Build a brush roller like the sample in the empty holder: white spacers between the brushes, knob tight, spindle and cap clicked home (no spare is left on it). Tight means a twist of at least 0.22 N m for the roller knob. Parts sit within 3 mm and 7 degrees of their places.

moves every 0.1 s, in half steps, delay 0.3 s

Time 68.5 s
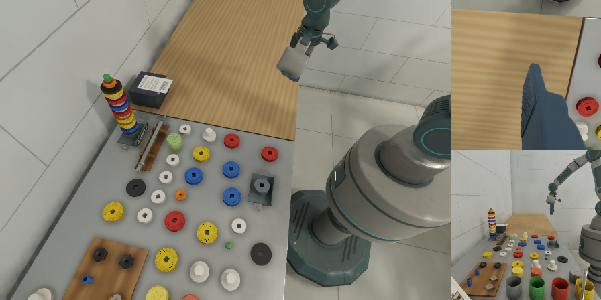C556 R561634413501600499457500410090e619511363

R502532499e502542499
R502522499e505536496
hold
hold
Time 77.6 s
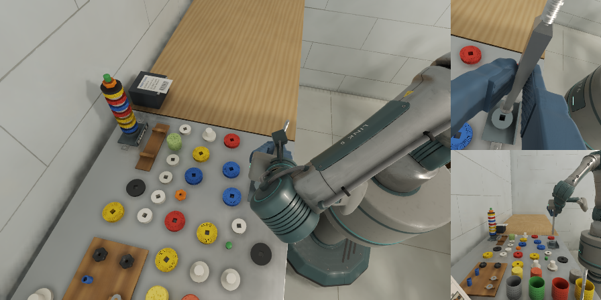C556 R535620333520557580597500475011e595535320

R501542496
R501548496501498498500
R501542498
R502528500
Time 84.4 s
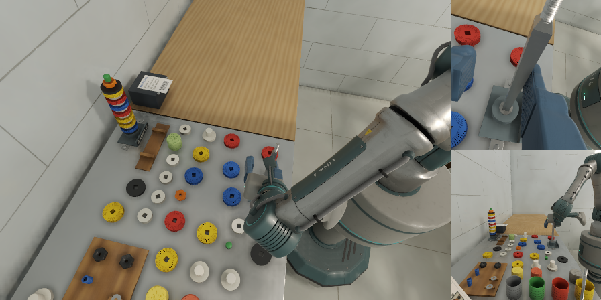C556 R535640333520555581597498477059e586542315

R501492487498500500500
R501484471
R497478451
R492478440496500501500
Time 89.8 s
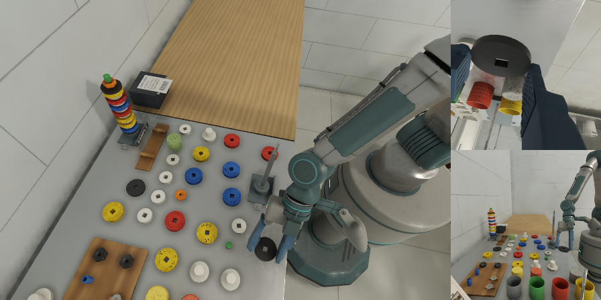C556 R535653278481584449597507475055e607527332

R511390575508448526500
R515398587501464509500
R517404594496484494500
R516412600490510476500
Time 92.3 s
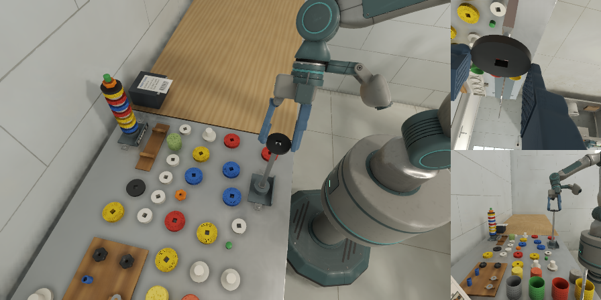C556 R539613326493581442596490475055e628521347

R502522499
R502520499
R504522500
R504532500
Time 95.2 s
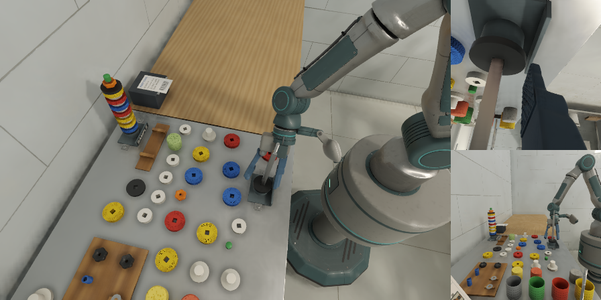C556 R541663329493581442596491475073e597531355

R459514557486528482500
R450518556490526485500
R447502553499516496500
R447486543509502508500
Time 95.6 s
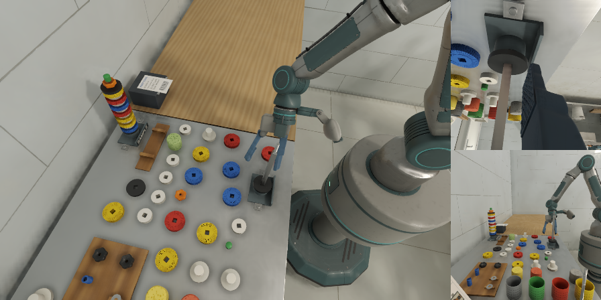C556 R539658343492578438592483466073e596533363

R451482526516492516500
R460492511517488515500
R476506500511492509500
R490512499
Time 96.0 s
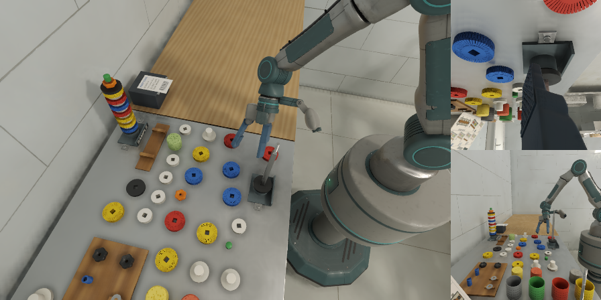C556 R527659353488578439589482459073e592536367

R497506499502500504500
hold
hold
hold
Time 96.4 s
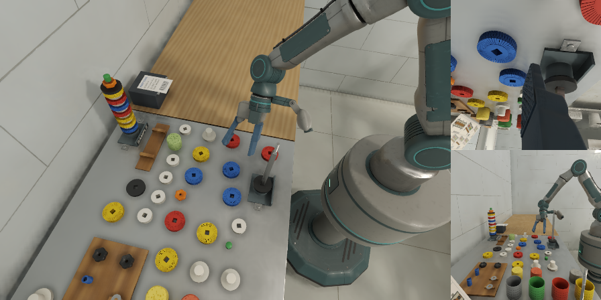C556 R522660354486581443592489462073e590537366

hold
hold
R502498499
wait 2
R495506487
R491516473
R483530459
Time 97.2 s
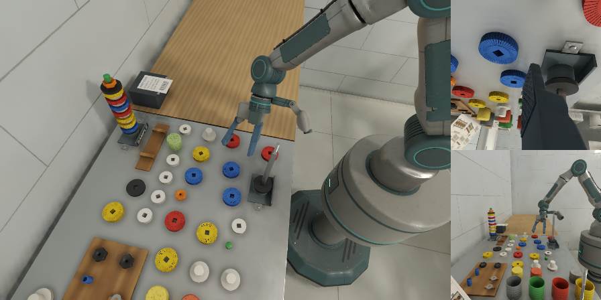C556 R522660354485581444592491462073e591536366

R480540454
R480544458
R484540470
R489530483
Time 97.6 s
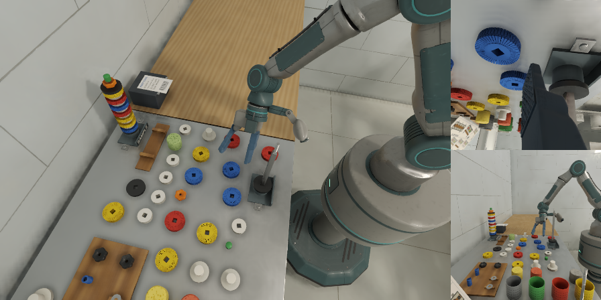C556 R519666346486582444592490462073e585539363

R494520492
R497510499
hold
hold
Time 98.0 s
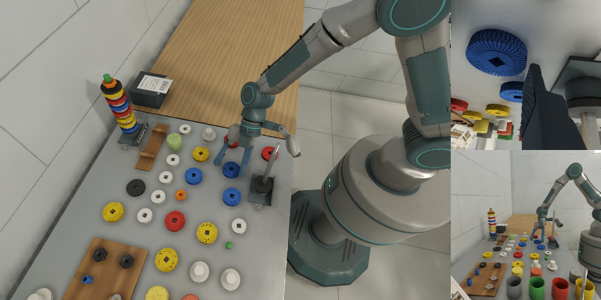C556 R516674342486581444592490462073e579544362

hold
hold
R503498501500500500470
hold
hold
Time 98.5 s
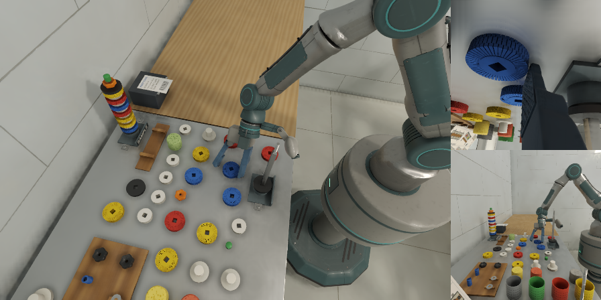C556 R516674342485581444592491462073e578544363

hold
R500494500
R500484500
R502472499
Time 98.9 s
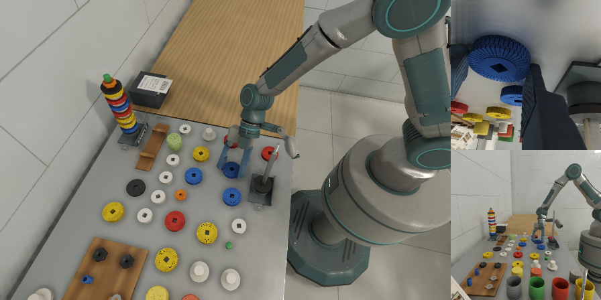C556 R516675342485581444592490462057e578544363

R505450497501492502500
R512428496502482504500
R522402496506462508500
R531386495510442513500
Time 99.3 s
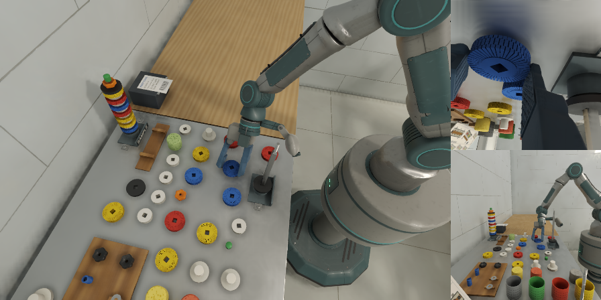C556 R516669342486582444593491464057e582541362

R530376501513436515500
R525372504512440512500
R516368504510452510500
R510366499505462507500
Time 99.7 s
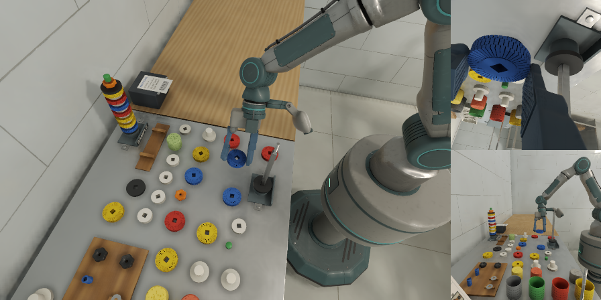C556 R521647341499585447600501499057e594533357

R519370486500468500500
R533378474498470493500
R549398468496470488500
R560420468494468483500
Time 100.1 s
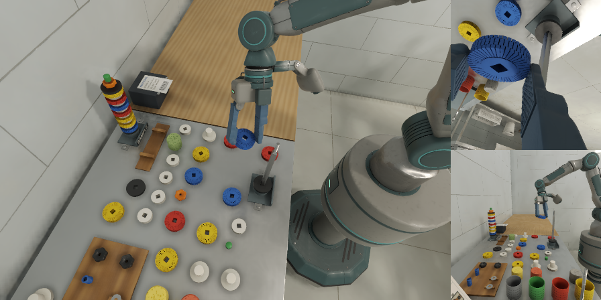C556 R524619341510587452596505529057e604528353

R561446470495470481500
R556466476495474482500
R542486484496482487500
R527500492498490492500
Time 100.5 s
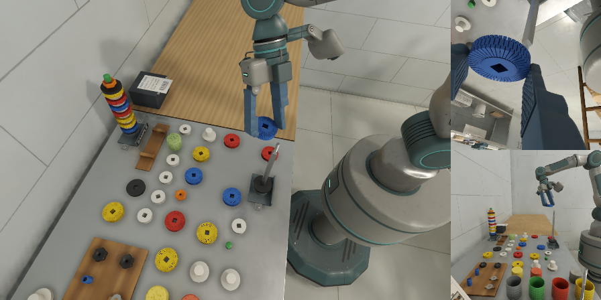C556 R534602335529584455587496549057e607526350

hold
hold
hold
R503512502
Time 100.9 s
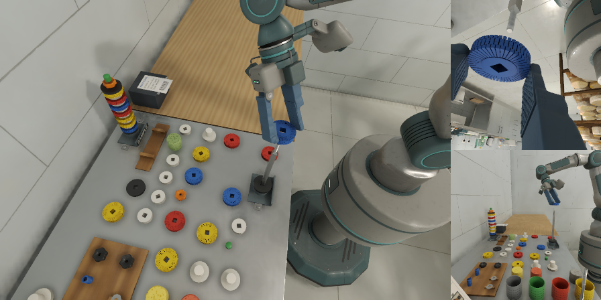C556 R540601332539581456582491556057e607526349

R503526502
R502536501
R502540501
R502542501
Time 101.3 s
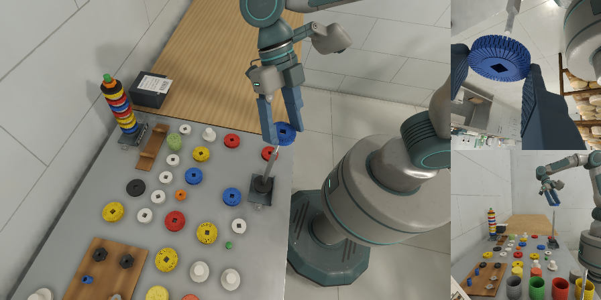C556 R540604333539581456582491556057e607527349

R503540502
R502536501
R503532499
R503526499
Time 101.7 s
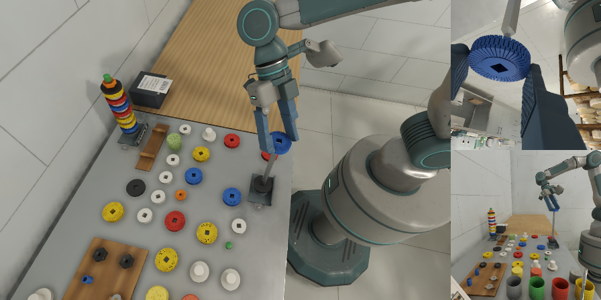C556 R540613333539581456582491556057e604528349

R503520502
R503518502
R502522501
R503530499
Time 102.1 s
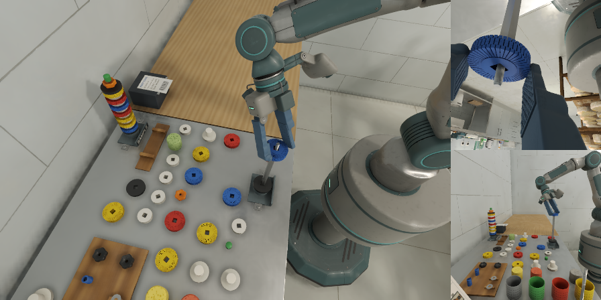C556 R541619333539581456582491556057e602528350

R503542499
R502562501
R502578501
R503586499
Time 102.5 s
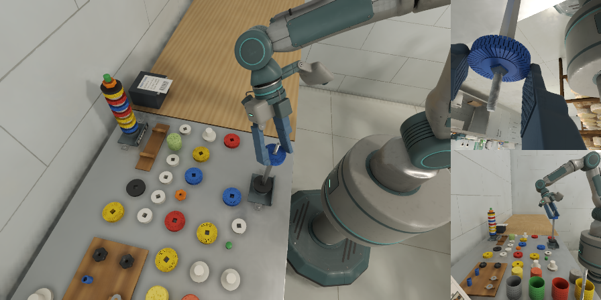C556 R541626333539581456582491556057e599529350

R503588499
R503586499
R502584501
R502570501
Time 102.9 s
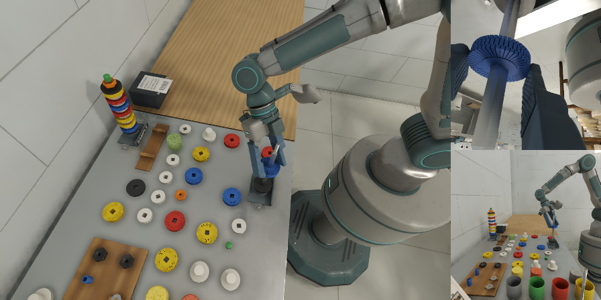C556 R541644333539581456582491556057e591534351

R503556499
R503538499
R502524501
R502510501
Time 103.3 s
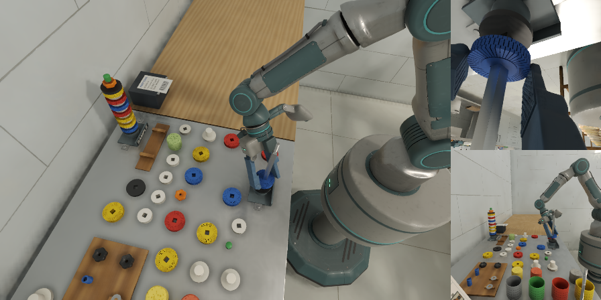C556 R541660333539581456582491556057e582540352

hold
hold
R503496499500500500515
hold
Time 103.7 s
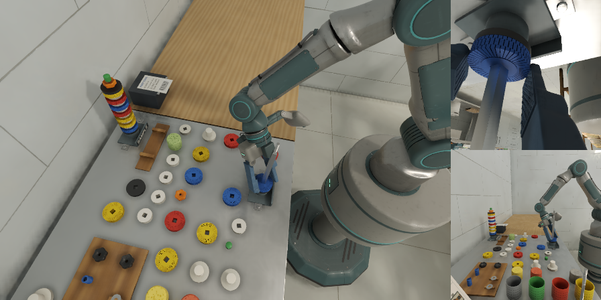C556 R541664333539581456582491556057e580541352

hold
hold
R501498503
R499490511
R494482522
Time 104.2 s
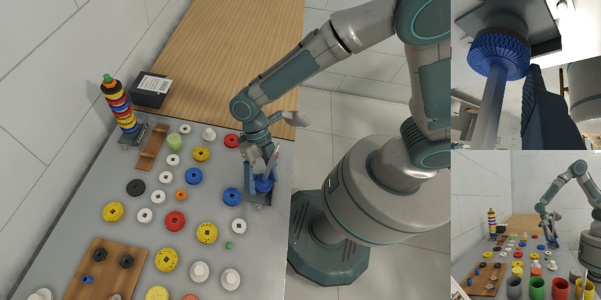C556 R541663333539581456582491556072e580541352

R483466539
R468454549500502500500
R441444545505506503500
R417440530511510509500
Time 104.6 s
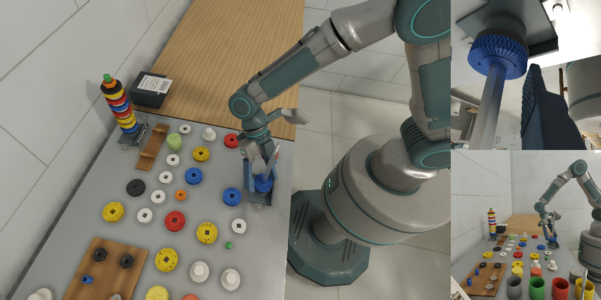C556 R540662335539581456582491556072e581541353

R396436503515518515500
R383434483516526517500
R378436463514532518500
R381440448509538519500
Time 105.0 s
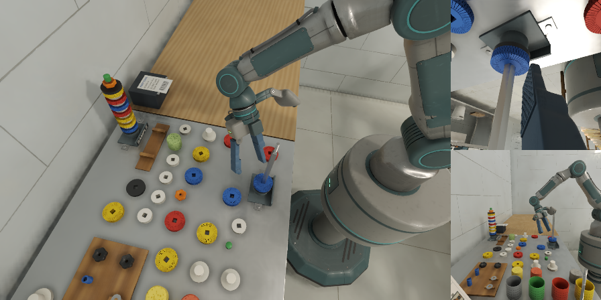C556 R528651343535584458585491552072e581541356

R381450436502546518500
R380462428493554515500
R383494424486564507500
R390524425480572501500
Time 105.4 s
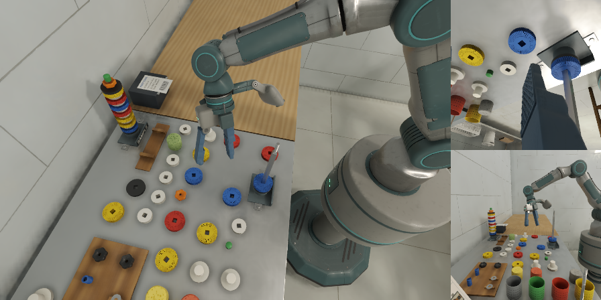C556 R499637335512592462596499528072e579542350

R402550431476578497500
R419564440475580495500
R437568453478578496500
R453564465483570497500
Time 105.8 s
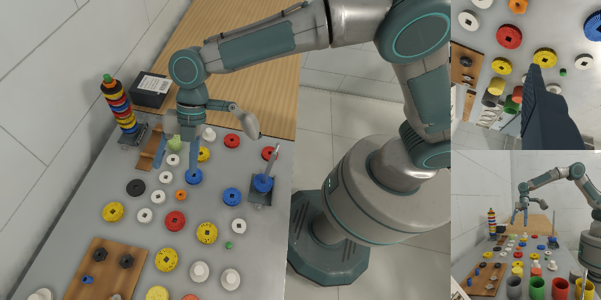C556 R475638320490588454598501480072e570549346

R469560476489556498500
R478554482490544498500
R486542488494528500500
R495530494497514500500
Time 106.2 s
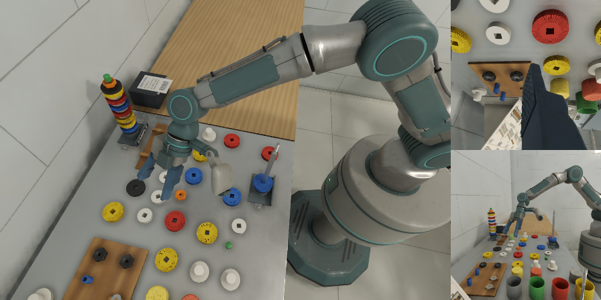C556 R461652311468583454574492434072e566553342

hold
R502502501
hold
hold
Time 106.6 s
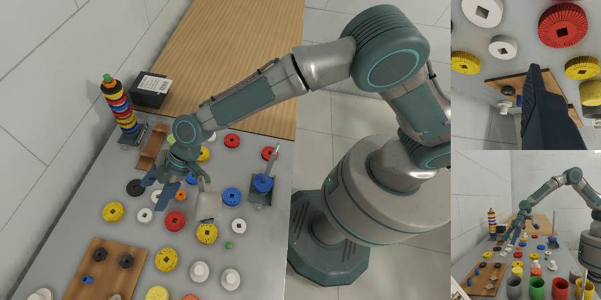C556 R458661308461582458561489422072e564556340

R494506494500500500484
R482514487
R467528477
R460538473
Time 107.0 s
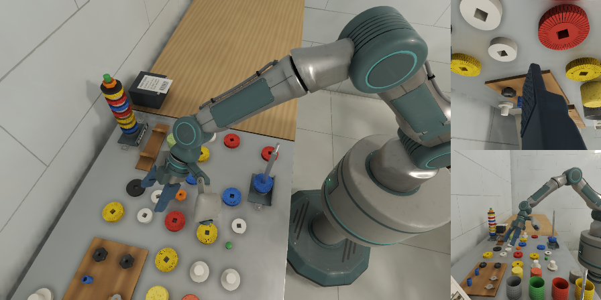C556 R458661308461582458561489422072e563556340

R464544475
R471540482
R481528493501500503500
R490520501
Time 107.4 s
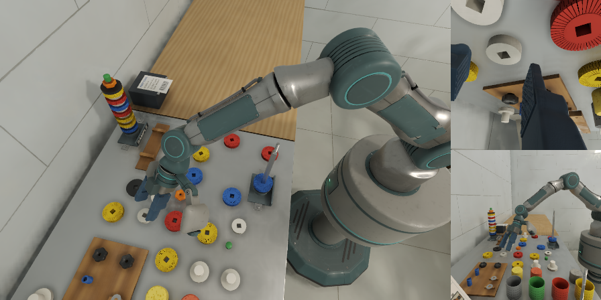C556 R450670303461582458561489422056e556566337

R499508502
R502500501
hold
hold
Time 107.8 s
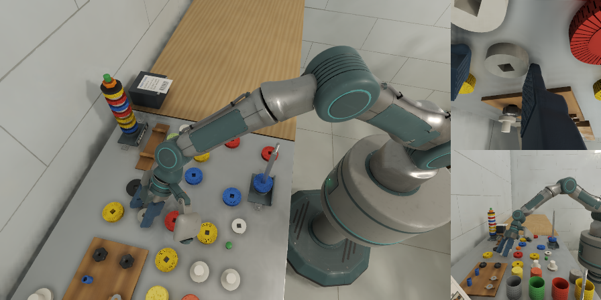C556 R447675302461582458562490422056e553571336

R502498501498500499470
hold
hold
hold
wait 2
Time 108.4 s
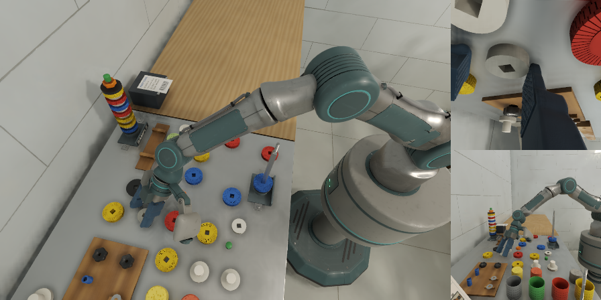C556 R447675302461582458561489422049e553572336

R503490499
R503478499
R511456502501494498500
R525436506502484497500
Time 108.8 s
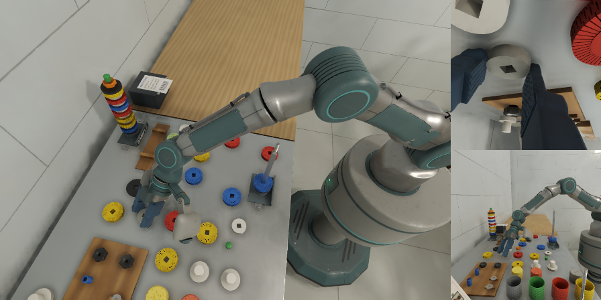C556 R447675302461582458561489422040e553571336

R548420514503468492500
R577414522505450489500
R599410533507438485500
R611412541507436484500
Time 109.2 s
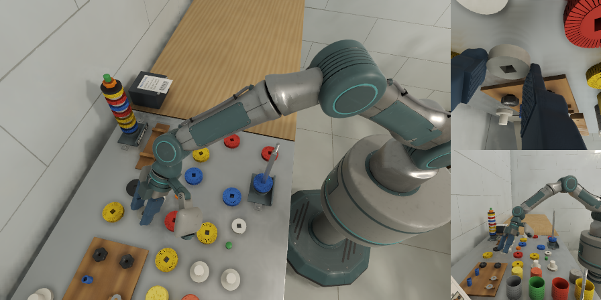C556 R449667302464582456565489425040e556567337

R614412543505438488500
R615412546506440491500
R615412546506440494500
R614414542506440498500
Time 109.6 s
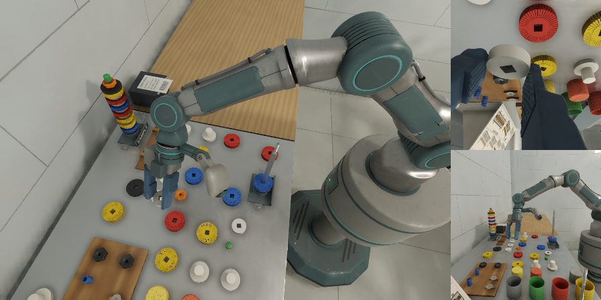C556 R470647309494586450591484461040e565555344

R617416540504440499500
R618416537502440502500
R618418538498442502500
R620418537494442500500
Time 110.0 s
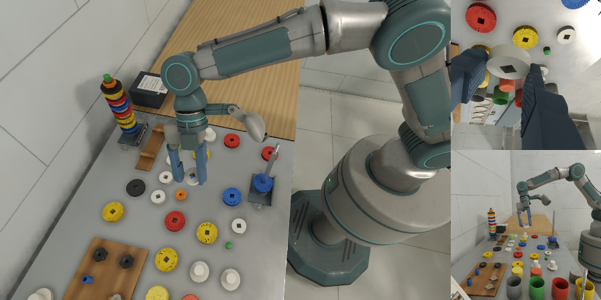C556 R493629318516588455599483501040e577543346

R616422536490444498500
R605430534488450497500
R589442530488458493500
R573454524488464492500
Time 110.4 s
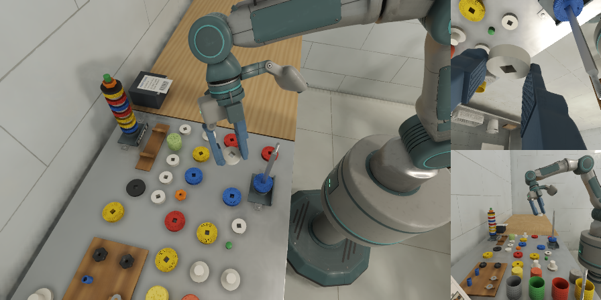C556 R518612326531587462590486542040e592533347

R555472517490474494500
R538488512492482494500
R524498508495490496500
hold
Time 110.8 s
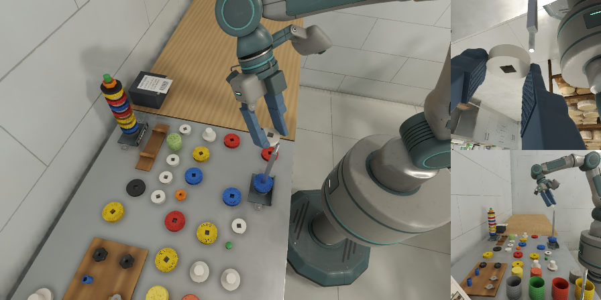C556 R535601331544583465573489567040e600529347

hold
hold
R502508501
R502522501
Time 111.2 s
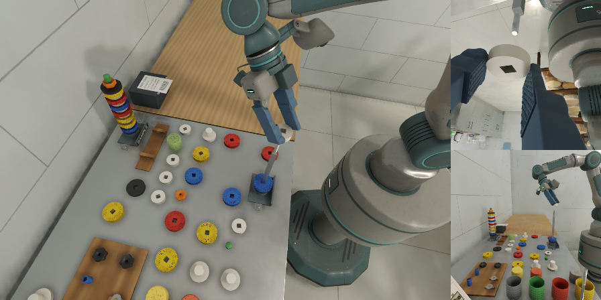C556 R539601333548581466569489571040e600529348

R502536501
R504542501
R504540501
R503536500
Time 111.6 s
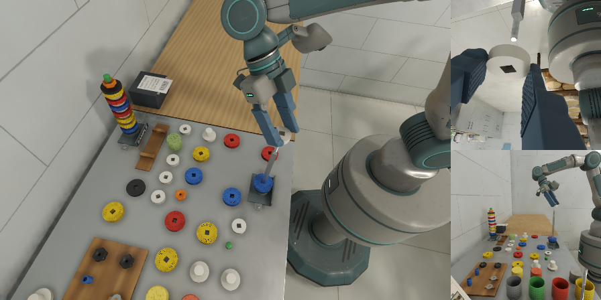C556 R538606333548581466569489571040e599529348

R502534501
R502534501
R503528500
R503520500
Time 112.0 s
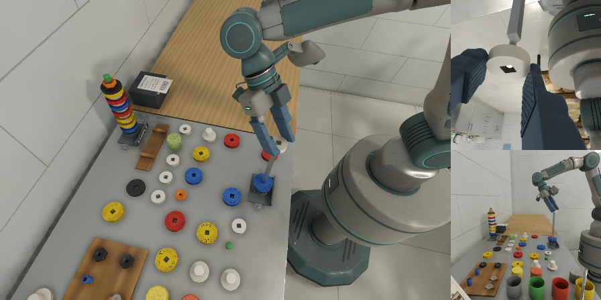C556 R539614333548581466569489571040e597530348

R504518501
R503518503
R502526501
R503536500
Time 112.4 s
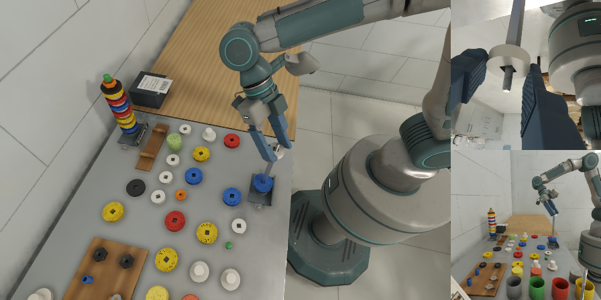C556 R539620333548581466569489571040e596531348

R503554500
R503568500
R502580501
R502584501
